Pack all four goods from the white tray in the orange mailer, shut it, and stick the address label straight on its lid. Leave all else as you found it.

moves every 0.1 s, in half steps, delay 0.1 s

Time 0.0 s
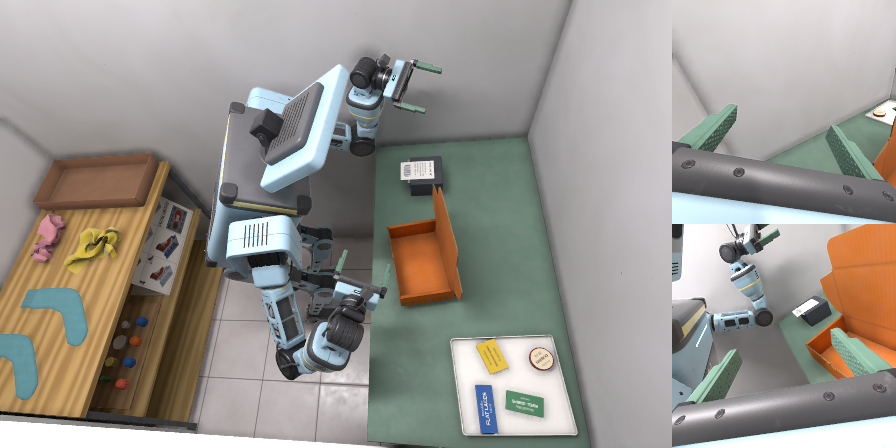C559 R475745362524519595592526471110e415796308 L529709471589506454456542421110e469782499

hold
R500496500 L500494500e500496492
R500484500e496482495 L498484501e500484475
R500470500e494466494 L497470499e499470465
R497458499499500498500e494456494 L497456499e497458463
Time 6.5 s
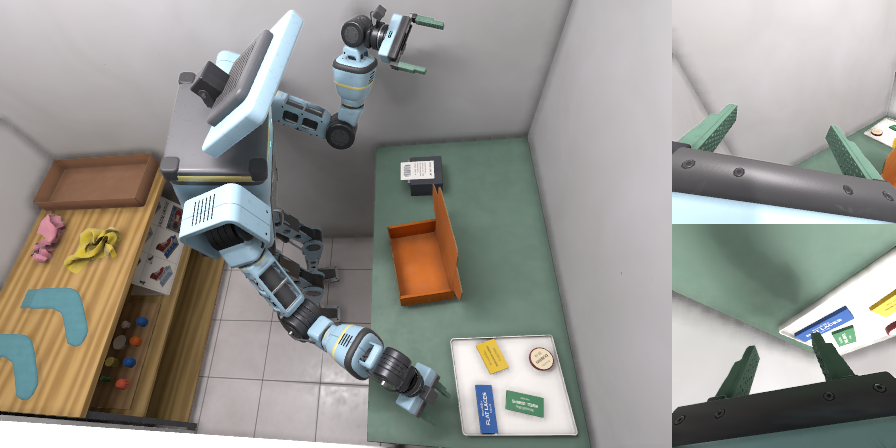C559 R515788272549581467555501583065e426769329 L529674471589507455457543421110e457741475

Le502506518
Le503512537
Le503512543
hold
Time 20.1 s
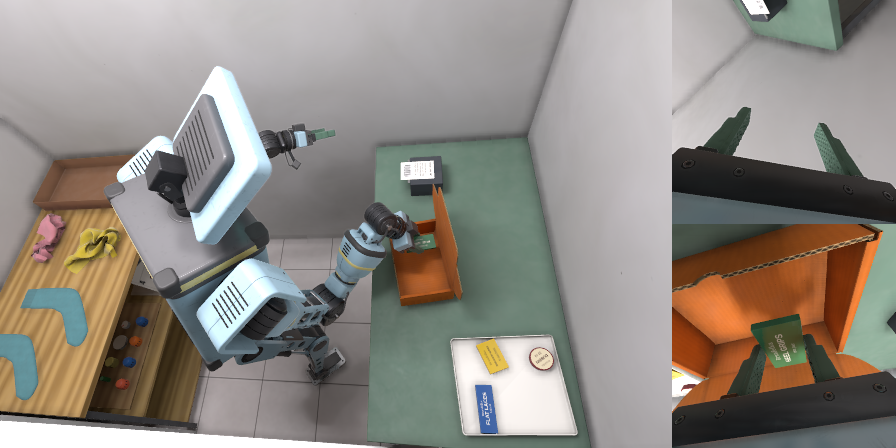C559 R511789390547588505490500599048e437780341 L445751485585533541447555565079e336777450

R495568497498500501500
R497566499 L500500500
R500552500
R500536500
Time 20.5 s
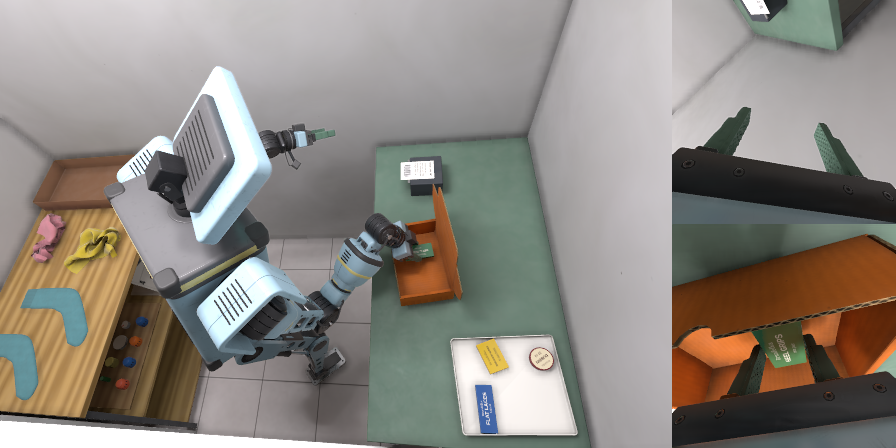C559 R511803389547588504490501599048e433782337 L445751485585533541447555565079e336777450

R500520500
R499514498500500500512
R500508500
hold
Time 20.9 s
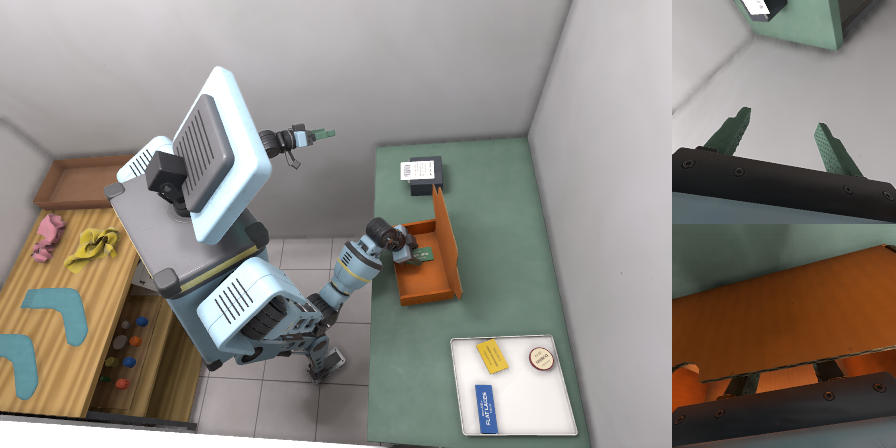C559 R511806389547588504490501599060e432783336 L445751485585533541447555565079e336777450

hold
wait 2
R500476494
R501454483
R503436461502500499500
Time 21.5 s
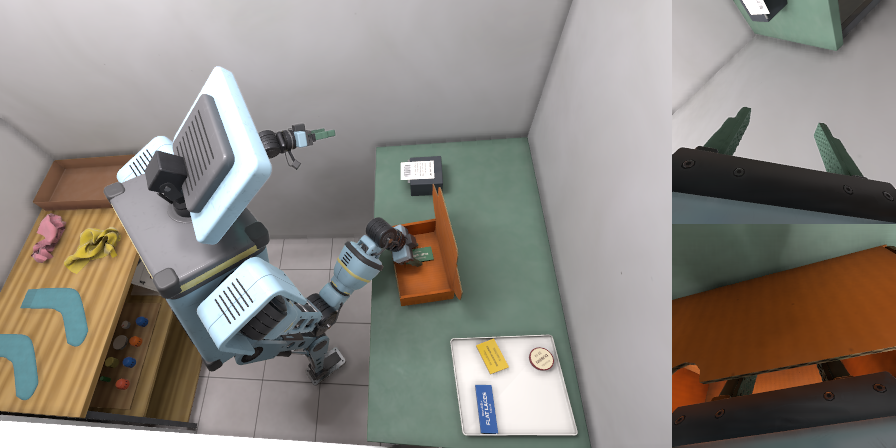C559 R511803388547588504490500599060e433782336 L445751485585533541447555565079e336777450

R506428437506500500500e514504472
R507430422515502500500e509506462
R509438415522504497500e499508458
R510448413529508497500
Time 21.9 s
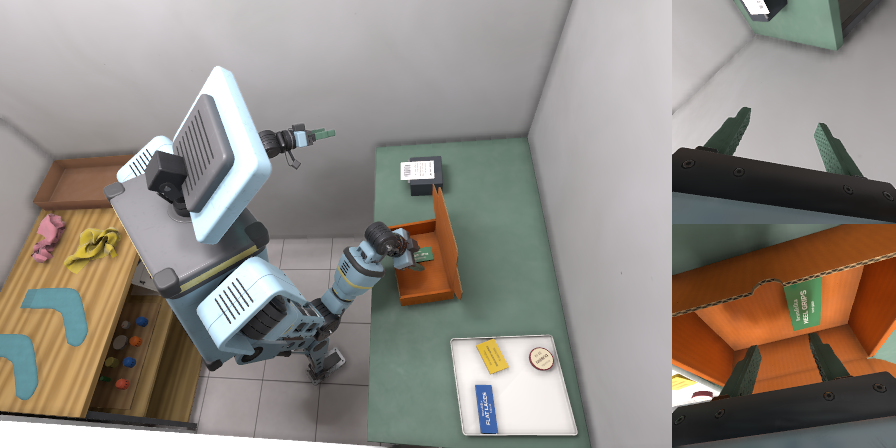C559 R512788375548587511491492599060e434784329 L445751485585533541447555565079e336777450

R513452408530510497503
R516458405530514497500
R518464404527518500500
R519468402525522500500
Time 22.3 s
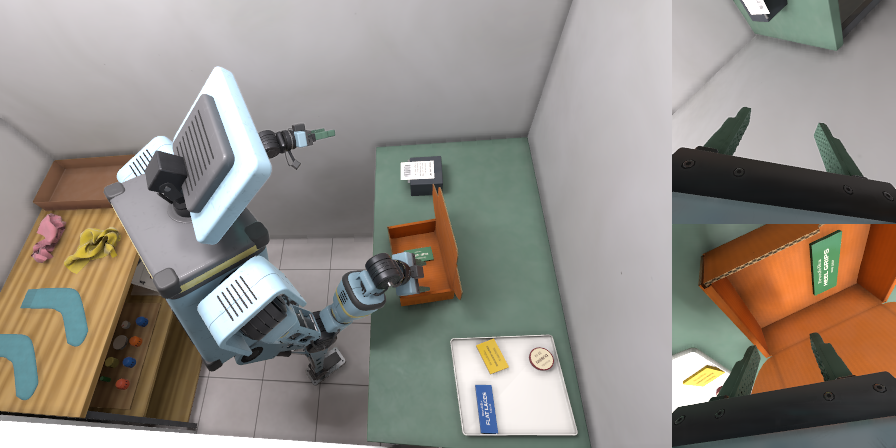C559 R515778354551582526499470595063e432785322 L445751485585533541447555565079e336777450

R521472399521526502503
R524482396518530505500
R528486397514532506500
R529494399511534507500
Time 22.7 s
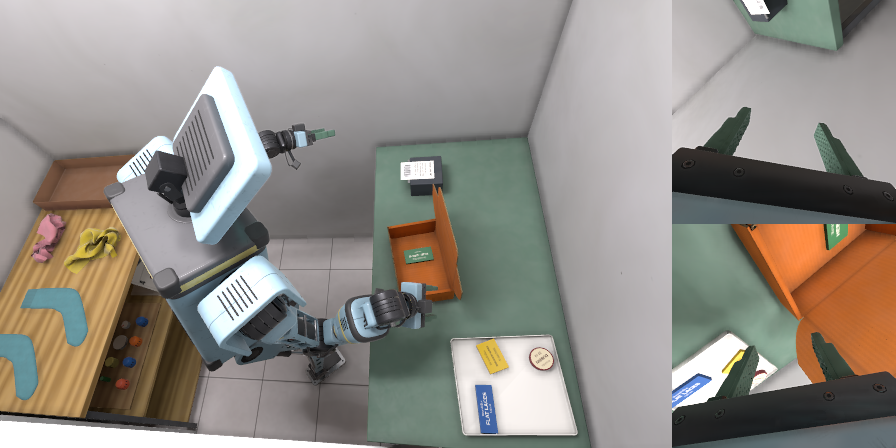C559 R519773332555579528518456588066e436785319 L445751485585533541447555565079e336777450

R530500402507534508504
R534506408501534510500
R538512413498534513500
R542516420494534514500
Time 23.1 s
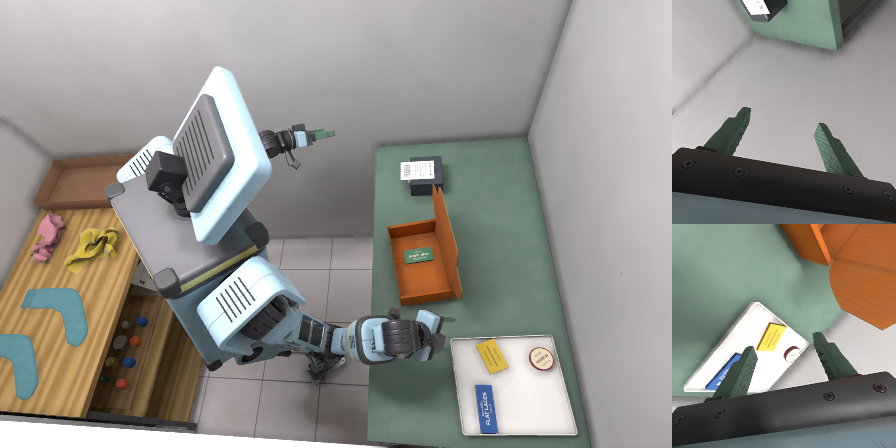C559 R526773312555581518542454578070e444783314 L445751485585533541447555565079e336777450

R544520427492532513500
R549522443490532514500
R556522457488530514503
R560520479486528515500
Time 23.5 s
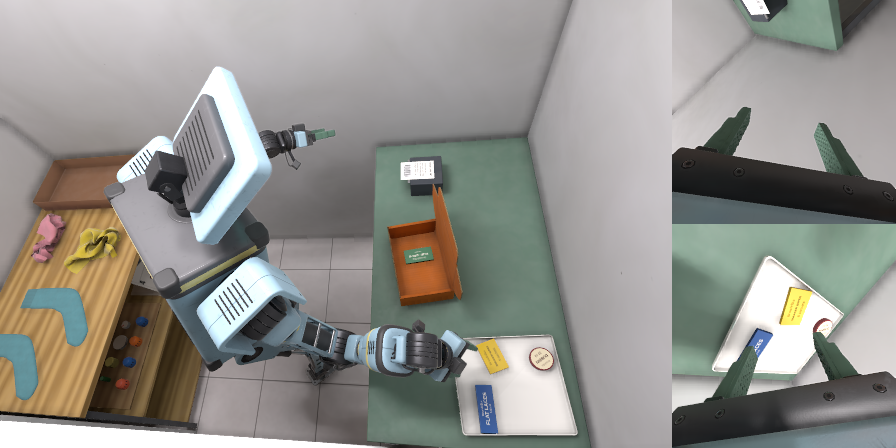C559 R538778297547588498567466566073e454779311 L445751485585533541447555565079e336777450

R561520500484528516500
R557518520482528516500
R549520531480526517500
R542526533478524517500
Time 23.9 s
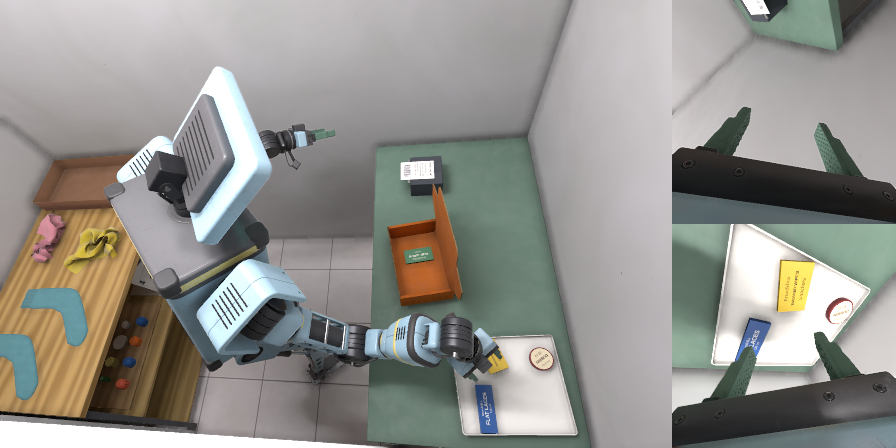C559 R550783299533592478582484554073e466772314 L445751485585533541447555565079e336777450

R533532532479522515500
R519534521483518512500
R507530508488514510500
R501518502
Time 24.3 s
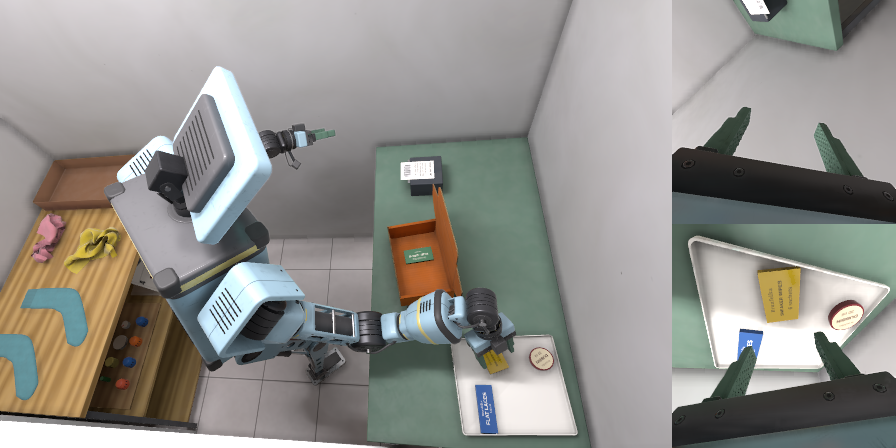C559 R555789304520591464590498544073e472767319 L445751485585533541447555565079e336777450

R501504502498500501500
R498500501
hold
R500504500
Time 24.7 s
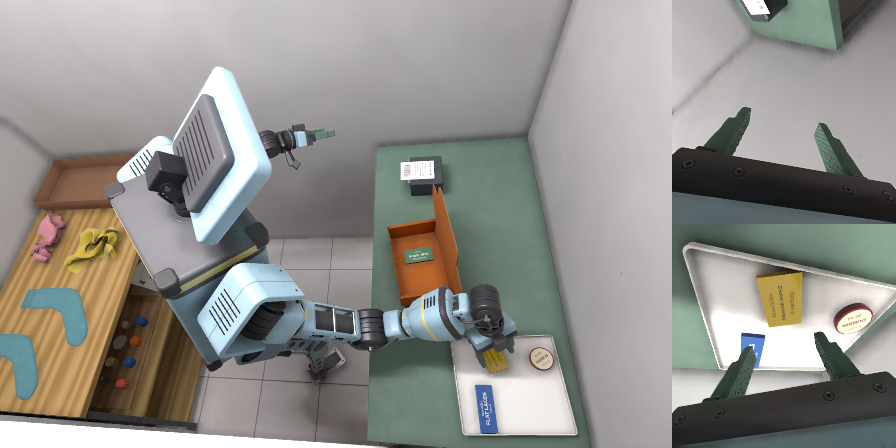C559 R554790304518591462590500543073e472767320 L445751485585533541447555565079e336777450

R503516501500502500500
R503530501
R503544503500504500500
R505554503
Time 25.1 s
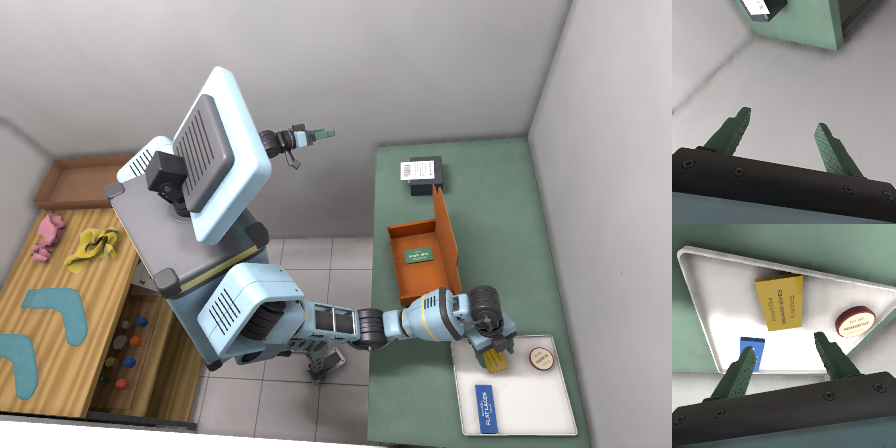C559 R555795304518591461591500542073e471768320 L445751485585533541447555565079e336777450

R503554503
R501544502
R500528500
R500516500
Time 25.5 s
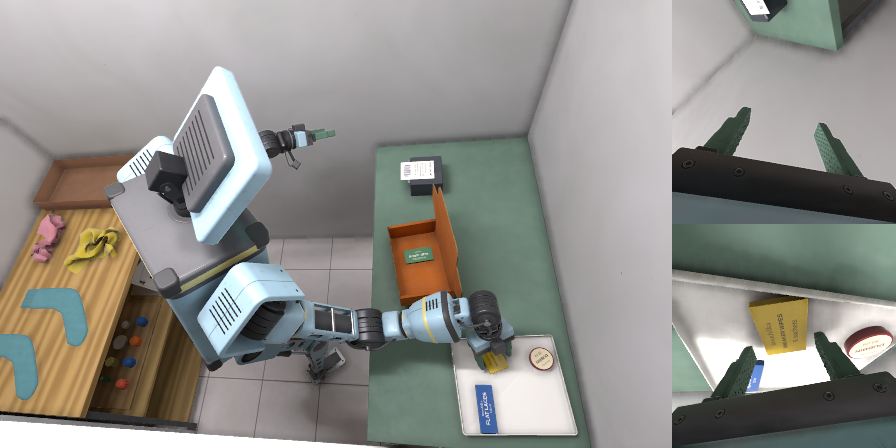C559 R555805305517591461591500541073e470769320 L445751485585533541447555565079e336777450

R500508500
hold
hold
R499498498500500500497
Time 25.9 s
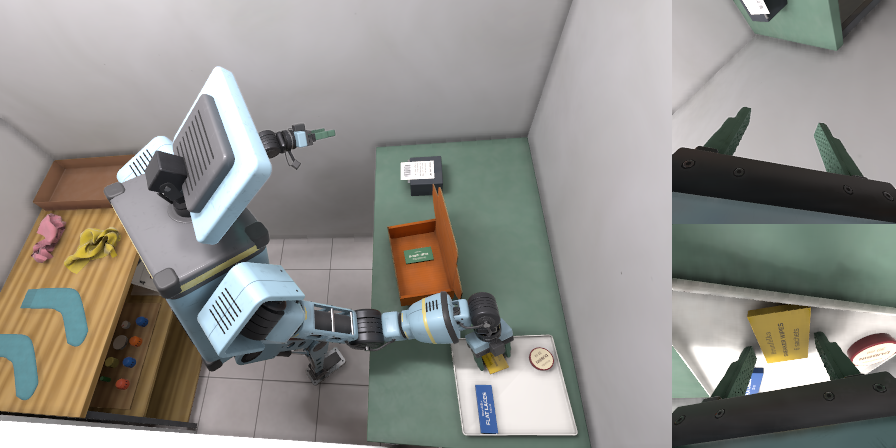C559 R556807305517591461591500541073e470769320 L445751485585533541447555565079e336777450

hold
R500500500500500500497
hold
R500500500500500500497
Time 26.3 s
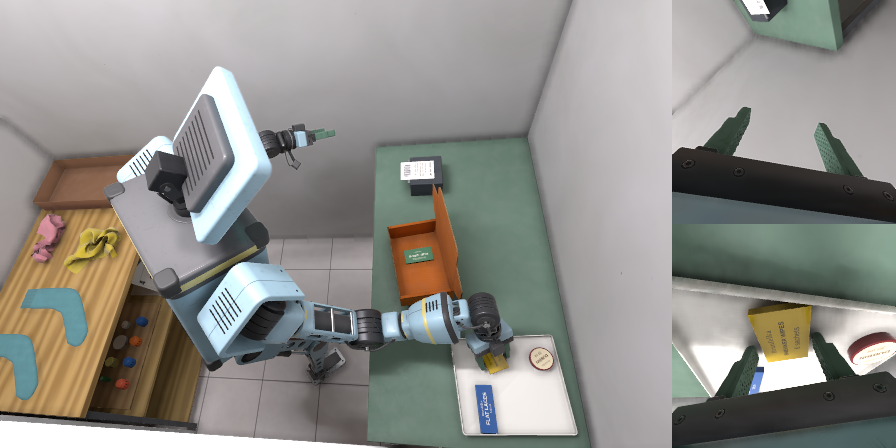C559 R555807304518591461591500541067e470769320 L445751485585533541447555565079e336777450

hold
R500500500500500500497
hold
R500500500500500500497
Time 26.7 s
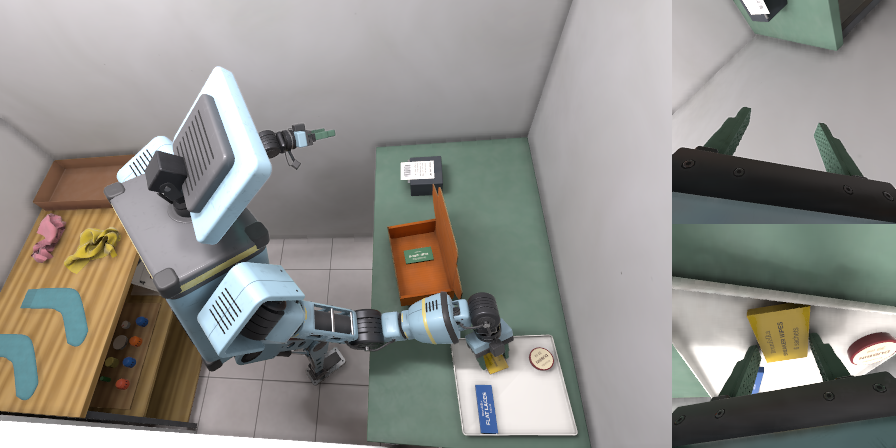C559 R555806304518591461591500541061e470769320 L445751485585533541447555565079e336777450

hold
R500500500500500500497
hold
R500500500500500500497
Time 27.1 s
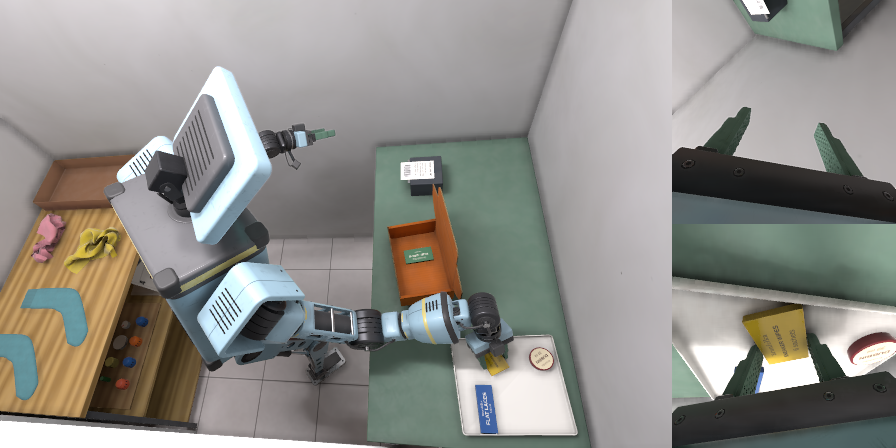C559 R555806304518591461591500541055e470769320 L445751485585533541447555565079e336777450

hold
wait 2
R500478494502496499500
R500454485502490499500
R497430476501482497500
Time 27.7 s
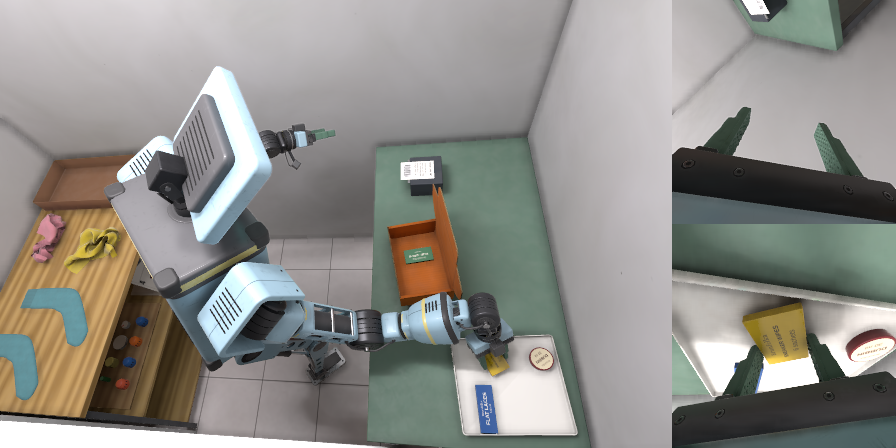C559 R555800302520591463589499545054e470769319 L445751485585533541447555565079e336777450

R486422475503474497500
R466428484503468495500
R444446495502466493500e451532463
R428468516502466493500
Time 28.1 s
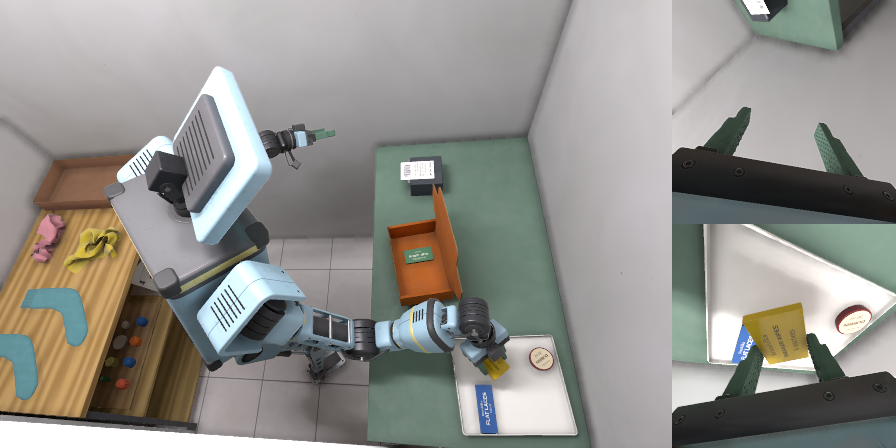C559 R548787299531590470578494563054e464774312 L445751485585533541447555565079e336777450

R421480535501466491500
R421486556501464489500
R425484570499464490500
R431482582497466490500
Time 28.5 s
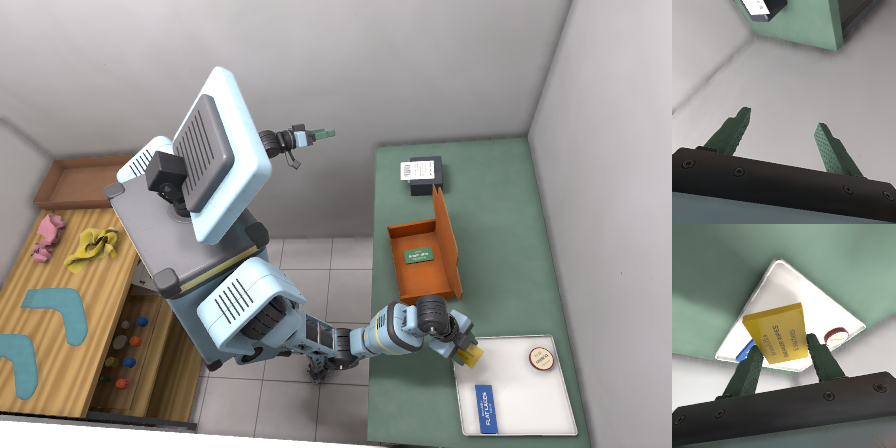C559 R532782310545587480558489581054e447781310 L445751485585533541447555565079e336777450

R440482590495468491500
R451484597494466494500
R460488605492466496500e483504514
R468494611494466500500e498500520
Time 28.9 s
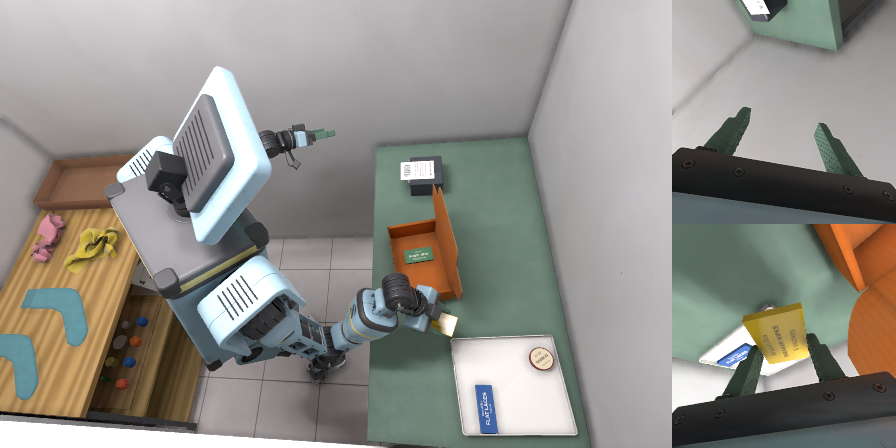C559 R520778334554584489532492594054e439784313 L445751485585533541447555565079e336777450

R476500610493466504500
R484504610494466508500
R489508606493466511500
R492516601493468513500
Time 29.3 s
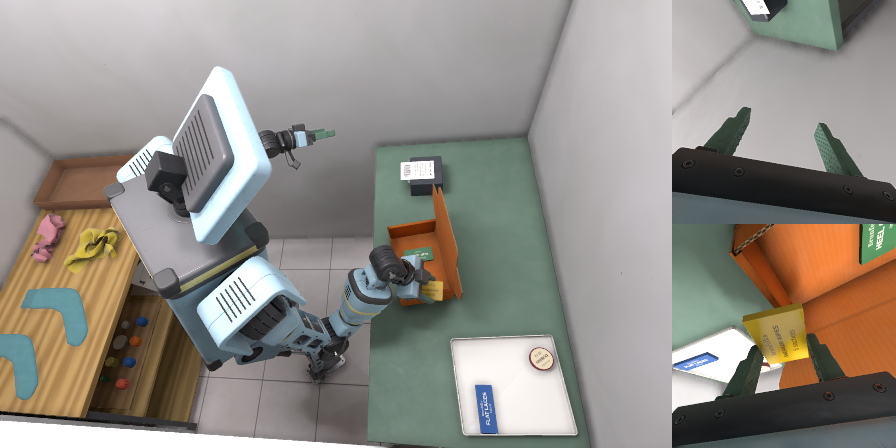C559 R517779354551586497511497599054e443783321 L445751485585533541447555565079e336777450

R496520594496470514500
R497522572498474513500
R498520547499480511500
R499512523500490506500
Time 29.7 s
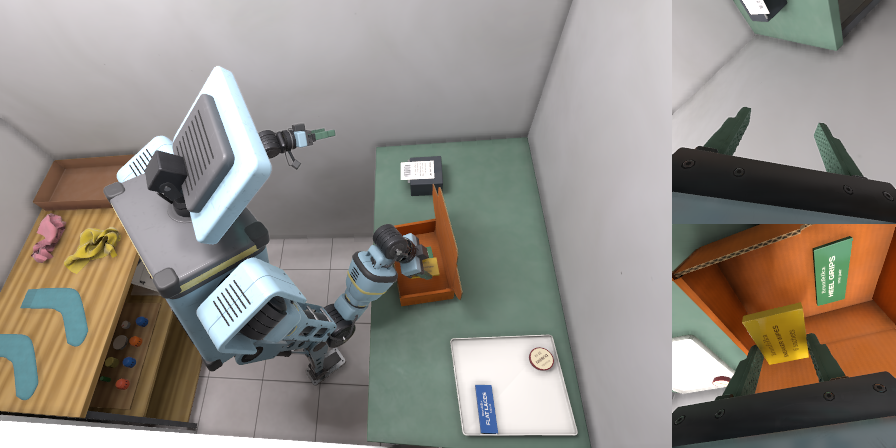C559 R516784371542591504491500600054e446781328 L445751485585533541447555565079e336777450

R500504508
hold
hold
R499514498
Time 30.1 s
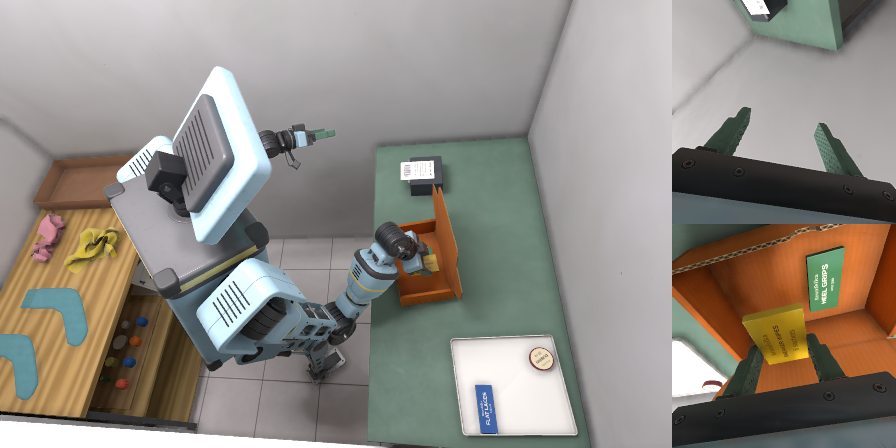C559 R516784371542591504490500600054e447780329 L445751485585533541447555565079e336777450

R501532497502498499500
R501550497
R499560498
R500564500
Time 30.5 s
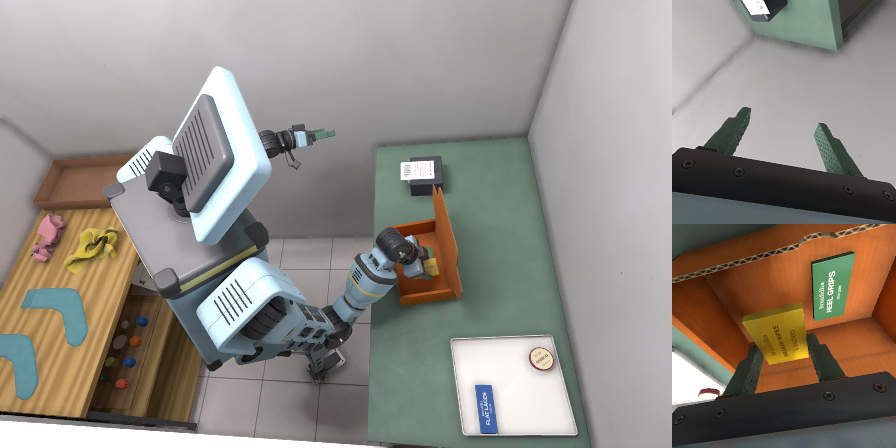C559 R516794371542591505490500599054e442782325 L445751485585533541447555565079e336777450

R500562500
R500548500
R500532500
R500520500
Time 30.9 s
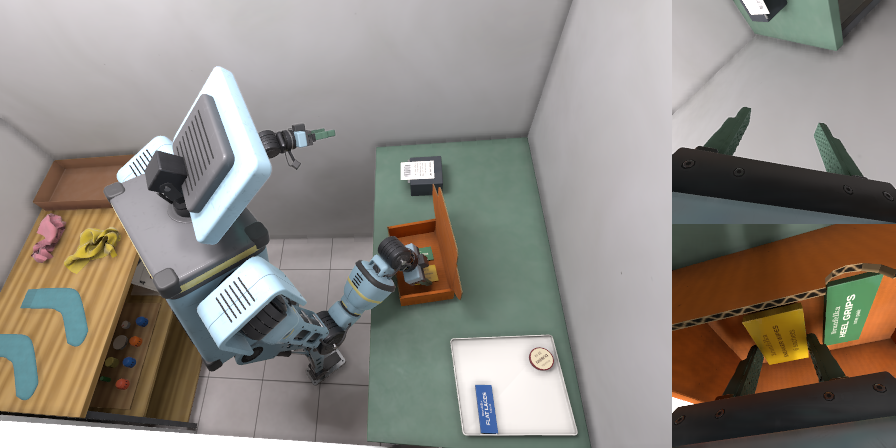C559 R516804371542591505490500599054e438784323 L445751485585533541447555565079e336777450

R498512501500500500512
R500506500
R500502500
hold
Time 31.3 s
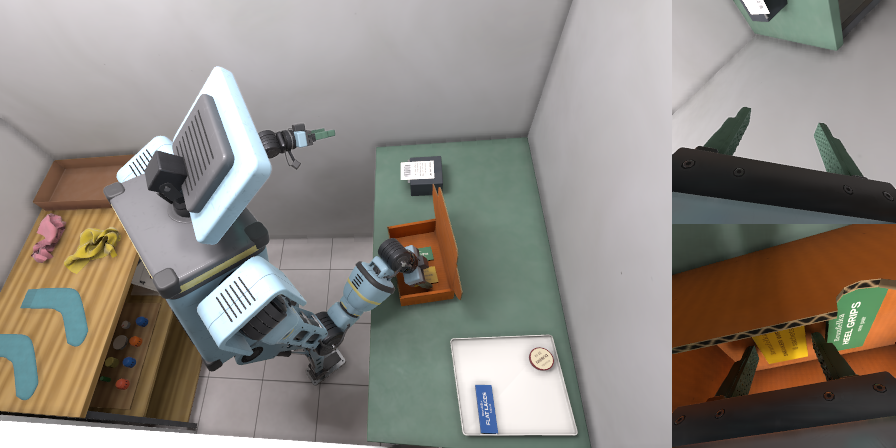C559 R516806371542591505490500599066e438784322 L445751485585533541447555565079e336777450

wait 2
R499476498
R501450496
R501422489501504496500
R502408479502510493500e526494504
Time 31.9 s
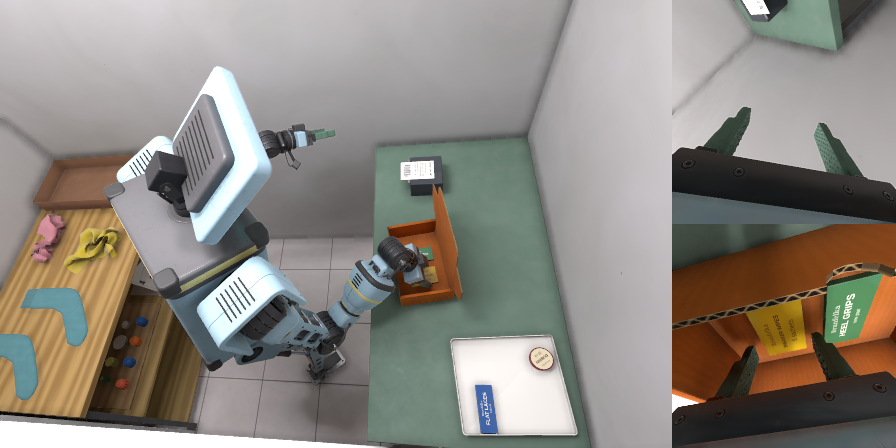C559 R516799370542590505490499599066e440783324 L445751485585533541447555565079e336777450

R504416461507518487500
R506438446509526482500
R508462431509530481500
R511478421509532482500
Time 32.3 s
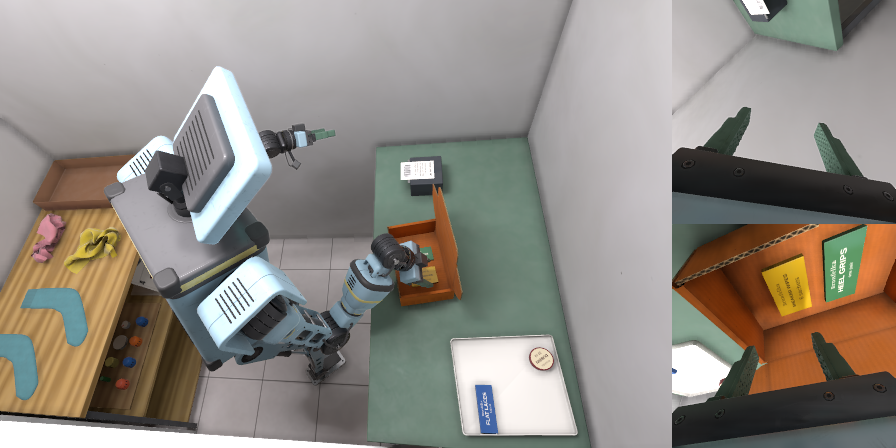C559 R517783361552585502505494600066e440784321 L445751485585533541447555565079e336777450

R515490414508534485500
R518496410506534486497
R519498408505534488500
R521498407503536491500
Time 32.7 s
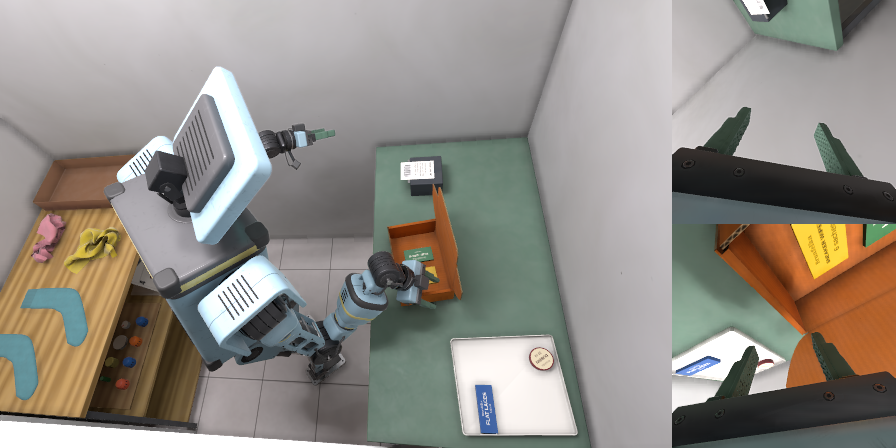C559 R520781342561579492528487595063e434785314 L445751485585533541447555565079e336777450

R523498407502538493500
R526500408501538496497e510496484
R526500410500538500500
R527500412501538502500
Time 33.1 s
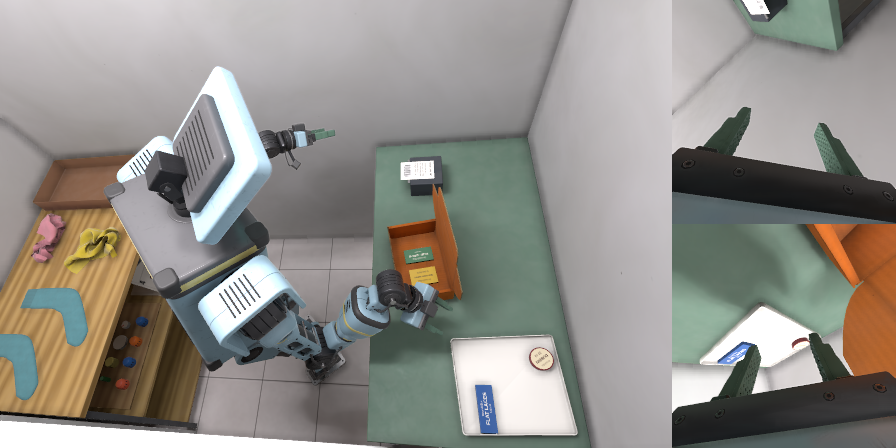C559 R525781322560576477553484584060e436784311 L445751485585533541447555565079e336777450

R525500419501536504500
R526500423501536504500
R525500427502536506500
R527502431502536508497
